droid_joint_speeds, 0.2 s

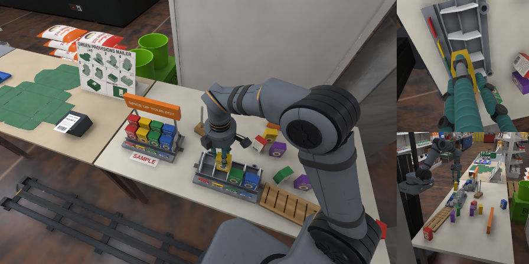R joints 13 -87 32 93 -25 73 -75, 332 302 194, 3 -14 -99, 75 65 -7, 42. Torso joints 791. Base. Camera 2 208 815, 50 31 -81, 52 -85 0

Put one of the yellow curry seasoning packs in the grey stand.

[0.00, -0.02, 0.13, 0.00, 0.05, -0.15, 0.04, 0.70, 0.000, 0.000, 0.000, 0.00]
